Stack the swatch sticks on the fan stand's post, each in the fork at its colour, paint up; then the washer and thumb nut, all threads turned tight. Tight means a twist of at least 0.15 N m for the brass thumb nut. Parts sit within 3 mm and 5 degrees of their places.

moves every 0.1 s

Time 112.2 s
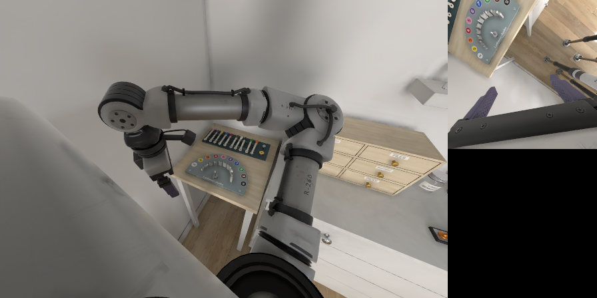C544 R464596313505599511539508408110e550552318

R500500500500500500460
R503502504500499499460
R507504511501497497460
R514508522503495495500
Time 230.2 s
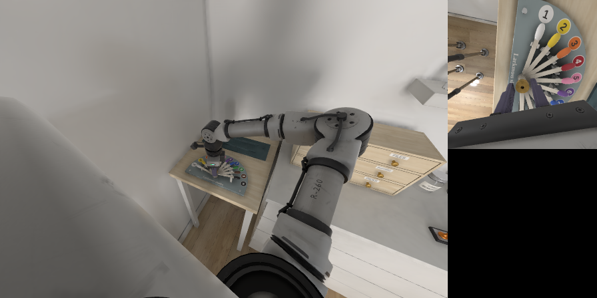C544 R492647356500600500502500600033e563555311

R500500500500458500500e503508501
R500501501500447500500
R500500501500445500500e503509501
R500500500500445500500
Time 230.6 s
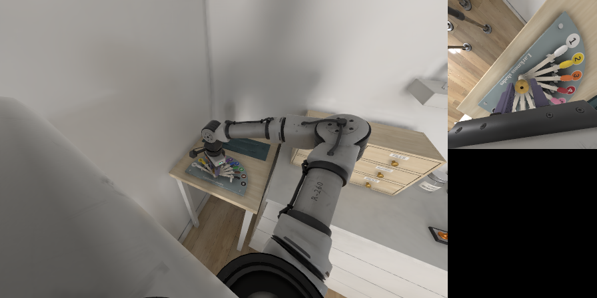C544 R492647356500600500440500580033e565560312

R500500499501445499500e502508501
R500500500501444500500
R500500500500444500500e503507500
R500501500500445500500
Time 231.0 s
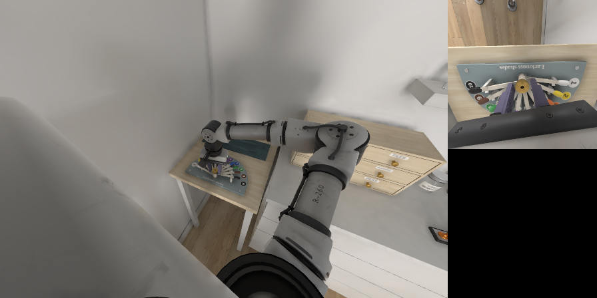C544 R492647356500600500401500514033e567563312

R500500500500445499500e502507501
R500500500500445499500
R500500500500444500500e502506500
R500500500500444500500
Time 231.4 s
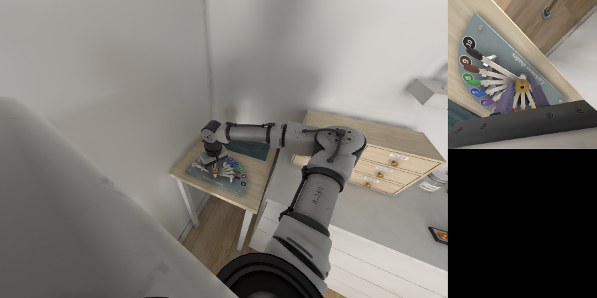C544 R492647356500600500420500440033e568567312

R500500500501445500500e503505499
R500500500501445500500
R500500500500445500500e502506500
R500500500500445500500
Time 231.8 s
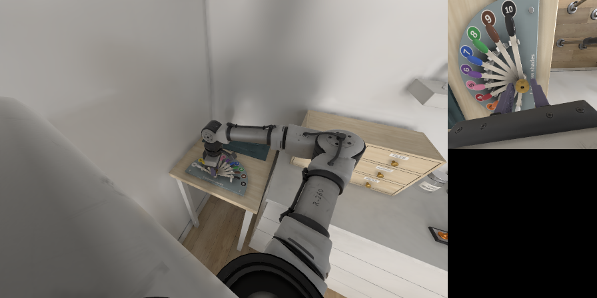C544 R492647356500600500486500401033e568570312

R500500500500444500500e501504500
R500500500501444500500
R500500500501445500500e502503499
R500500500501445500500
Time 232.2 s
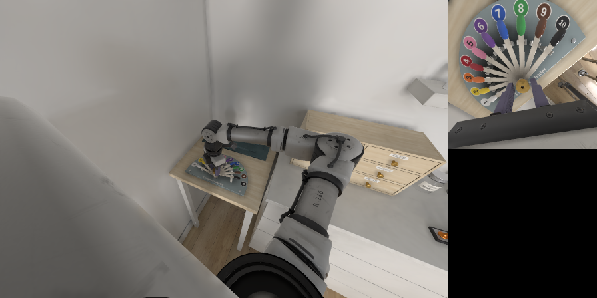C544 R492647356500600500560500420033e569572312

R500500500500445499500e500504501
R500500500500444499500e500504501
R500500500500444500500
R500500500500445500500e502503499
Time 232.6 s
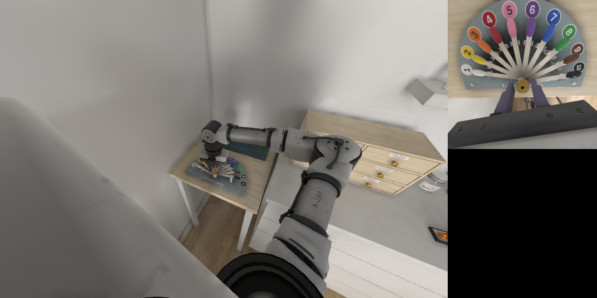C544 R492647356500600500599500486033e569574312

R500500500501445500500
R500500500501444500500e500502500
R500500500500448500500
R500500500500467500500
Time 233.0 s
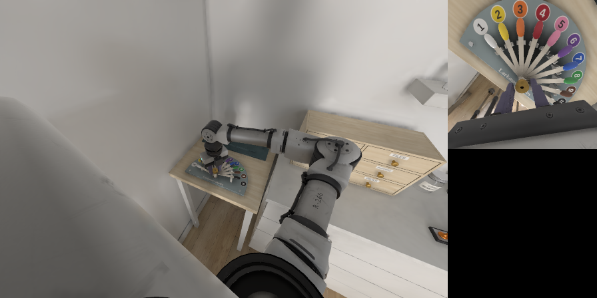C544 R492647356500600500581500559033e570575312

R500500500500487500500
R500500500
R500500500500500500466
hold
hold
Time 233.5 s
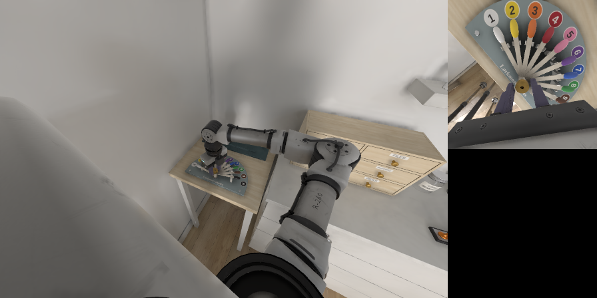C544 R492647356500600500573500568033e570576312

hold
hold
hold
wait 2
R500500500500522500500e499495500
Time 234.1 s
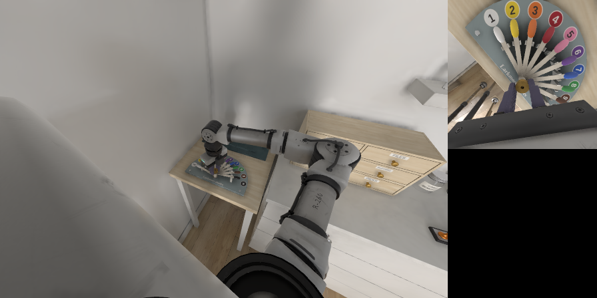C544 R492647356500600500573500568025e570576312

R500500500500543500500
R500500500500554500500e499495500
R500500500500555500500
R500500500500556500500e499494500
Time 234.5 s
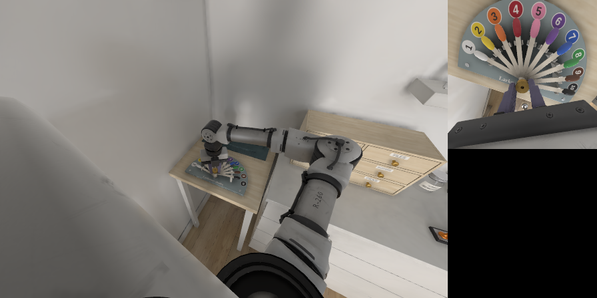C544 R492647356500600500600500507025e569574312

R500500500499556500500
R500500500499555500500e498495501
R500500500500555501500
R500500500500555500500e500493499
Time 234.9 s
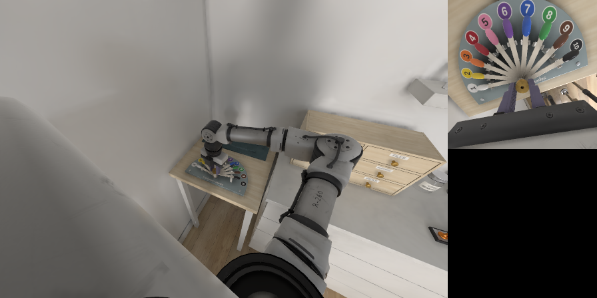C544 R492647356500600500575500434025e569573312

R500500500500556500500
R500500500500556500500e498493500
R500500500500555500500
R500500500500555500500e498492500
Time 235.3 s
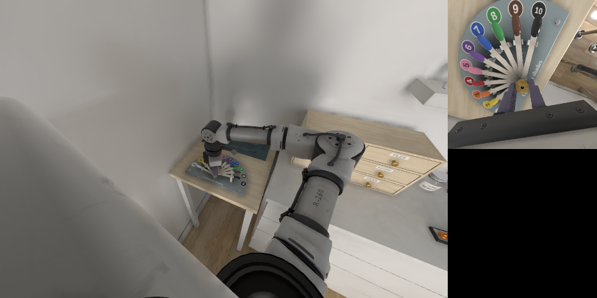C544 R492647356500600500507500400025e569570312

R500500500499556501500
R500500500499556501500e498493500
R500500500500555500500
R500500500500555500500e497491500
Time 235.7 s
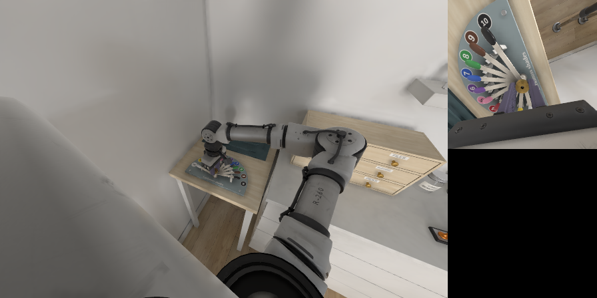C544 R492647356500600500434500425025e568567312

R500500500500555500500
R500500500499556500500e498493500
R500500500499556501500
R500500500500555501500e496491500
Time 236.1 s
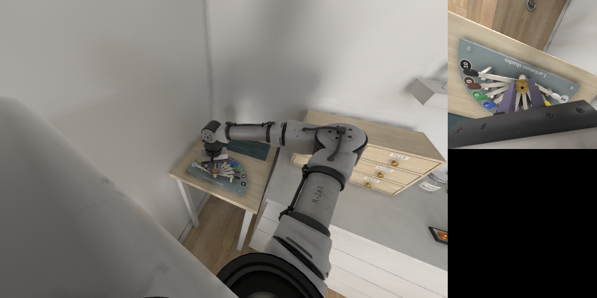C544 R492647356500600500400500493025e567565312

R500500501500555500500
R500500500500555500500e496490500
R500500500500556500500
R500500500500556500500e496489499
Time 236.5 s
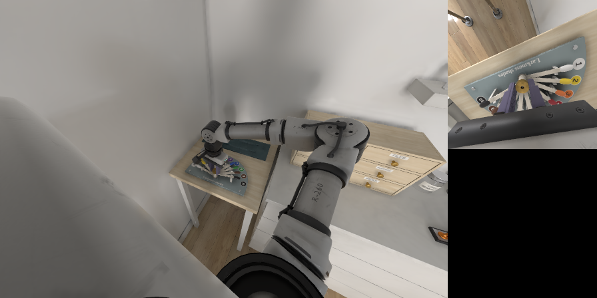C544 R492647356500600500425500566025e566561312

R500500500500555500500
R500500500500555500500e496489499
R500500500500552500500
R500500500500534500500e496492500
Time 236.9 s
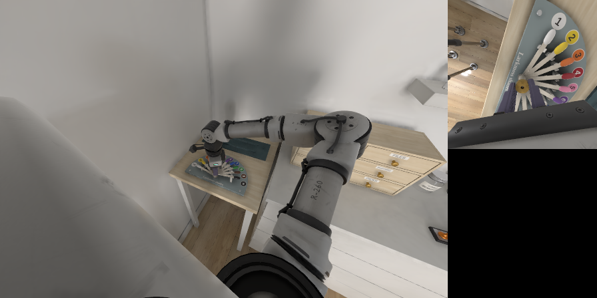C544 R492647356500600500491500600025e564557312

hold
R500500500500502500500
hold
R500500500500500500510
R500500500500500500509
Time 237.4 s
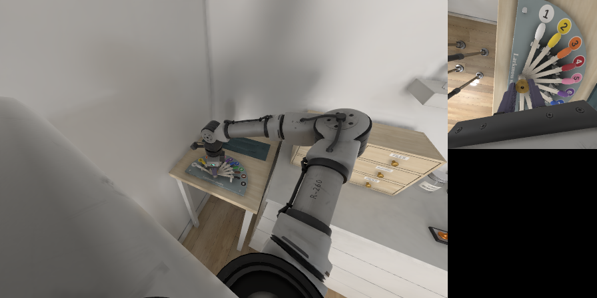C544 R492647356500600500503500600025e563556312

hold
hold
R500500500500497500500
R500500500500478500500
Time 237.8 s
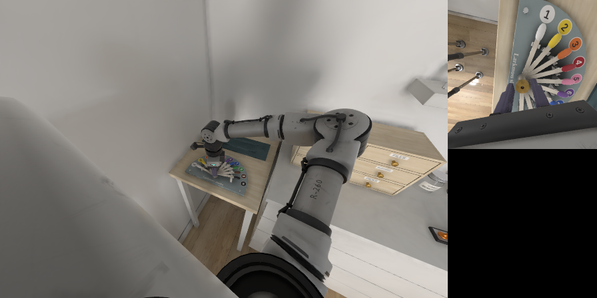C544 R492647356500600500499500600034e564556312

R500500500500458500500e504508500
R500500500500447500500
R500500501500445500500e503509501
R500500500500445500500
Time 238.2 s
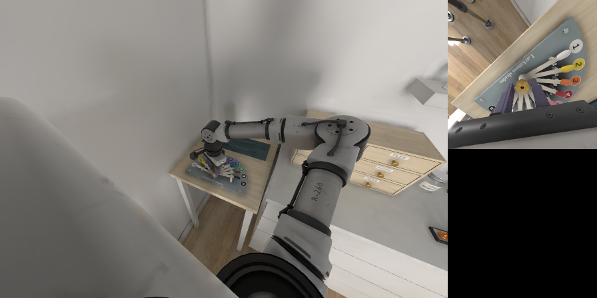C544 R492647356500600500432500573034e565560312

R500500500500445500500e504508500
R500500500500444500500
R500500500501444500500e503508500
R500500500501445500500
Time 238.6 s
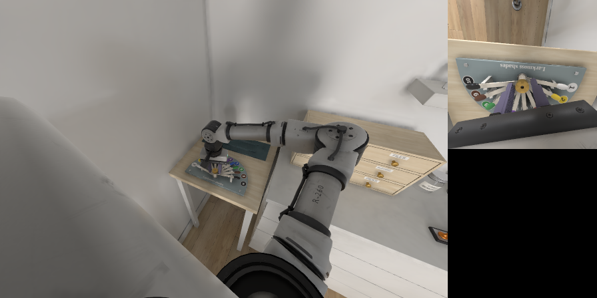C544 R492647356500600500400500504034e567564312

R500500500500445500500e502506500
R500500500500445499500
R500500500500444499500e501506501
R500500500500444500500
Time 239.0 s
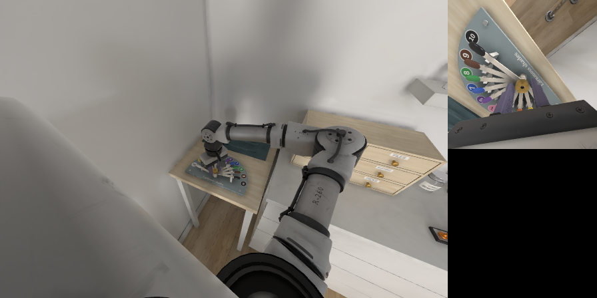C544 R492647356500600500427500432034e568567312

R500500500500445500500e502506500
R500501500501445500500
R500500500501445500500e501504500
R500500500500445500500
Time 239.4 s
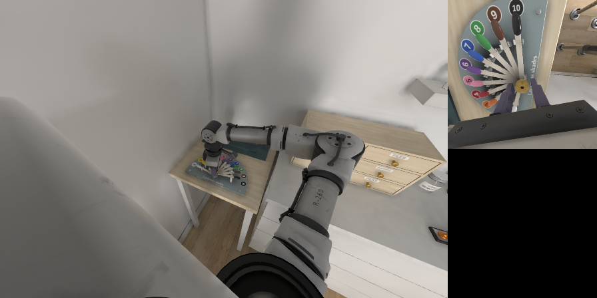C544 R492647356500600500496500400034e569570312

R500500500500444500500e501504500
R500501500500444500500
R500500500501445500500e502503499
R500500500501445500500
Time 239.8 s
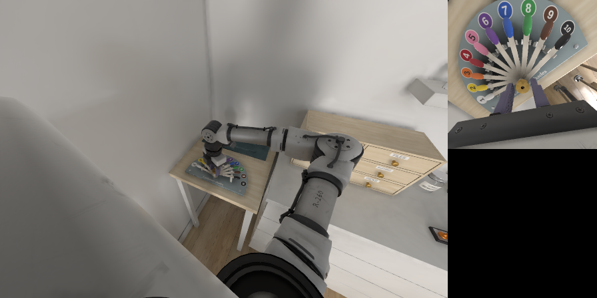C544 R492647356500600500568500426034e569572312

R500500500501444500500e502503499
R500500500500444499500
R500500500500445499500e501502500
R500500500500445500500
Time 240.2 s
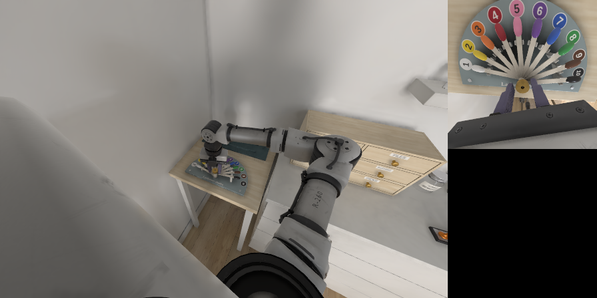C544 R492647356500600500600500496034e569574312

R500500500500445500500e501504500
R500500500501445500500e502503499
R500500500501448500500
R500500500500466500500
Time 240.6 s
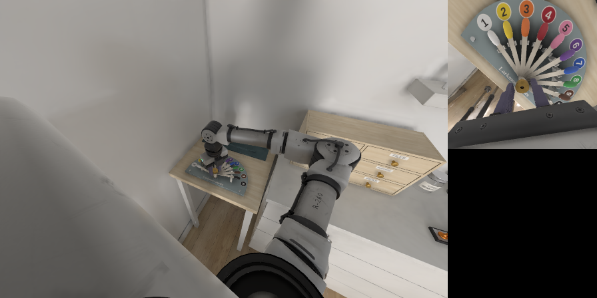C544 R492647356500600500576500564034e570576312

R500500500500486500500
hold
R500500500500500500466
hold
hold
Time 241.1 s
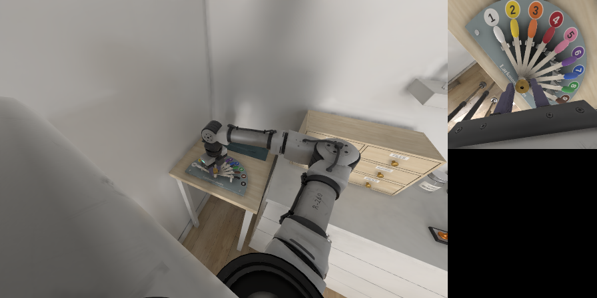C544 R492647356500600500573500569034e570576312

hold
hold
hold
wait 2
R500500500500522500500e499495500
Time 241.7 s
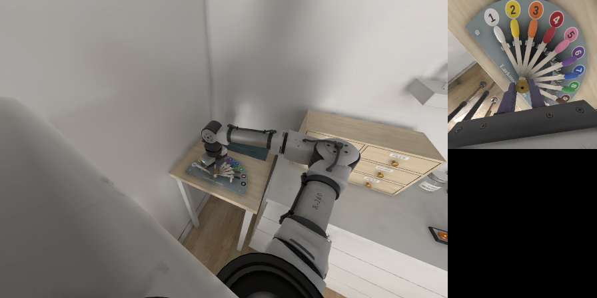C544 R492647356500600500574500567025e570576312

R500500500500544500500
R500500500500555500500e499494500
R500500500500555500500
R500500500499555501500e499495500
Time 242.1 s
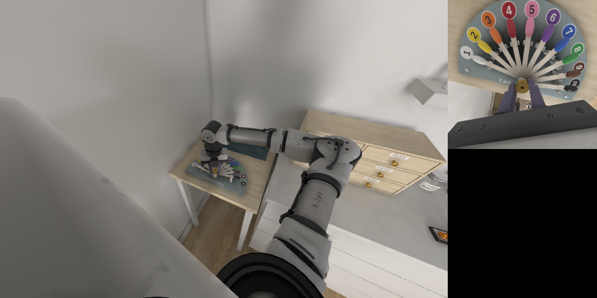C544 R492647356500600500600500497025e569574312

R500500500499556501500
R500500500500556500500e499495500
R500500500500555500500
R500500500500555500500e499494500
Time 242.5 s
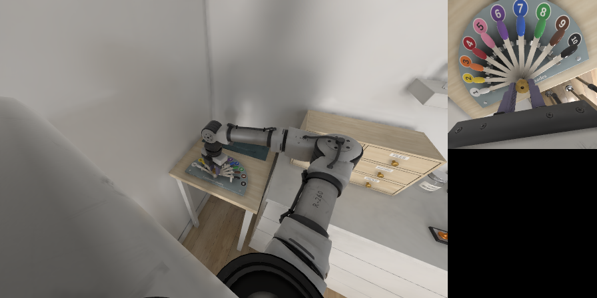C544 R492647356500600500569500428025e569573312

R500500500500556500500
R500500500500556500500e498492500
R500500500499555500500
R500500500499555500500e497494501
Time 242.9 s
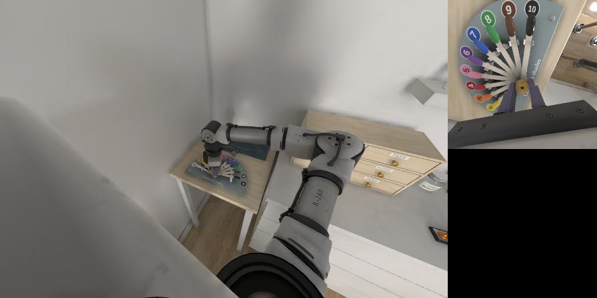C544 R492647356500600500497500400025e569570312

R500500500500556500500
R500500500500556500500e498493500
R500500500500555501500
R500500500500555501500e497492500
